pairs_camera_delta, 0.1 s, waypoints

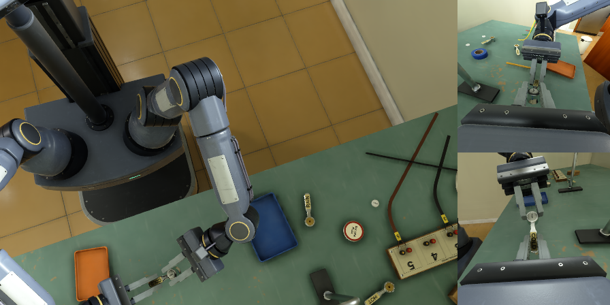R -179 315 999, 81 -29 51, 43 88 -20, 14. L -134 286 968, -74 59 33, -54 -80 24, 23. Base. Camera 1109, 0 -29 -96

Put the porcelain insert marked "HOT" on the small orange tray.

R: position x=+0 y=+0 z=-1 rotation rx=-0.3 ry=-0.6 rz=+0.2 grip=-14 | L: position x=+0 y=+0 z=+1 rotation rx=+0.0 ry=-0.1 rz=-0.5 grip=-5 | base forward=+1 left=+0 turn_left=+0.0
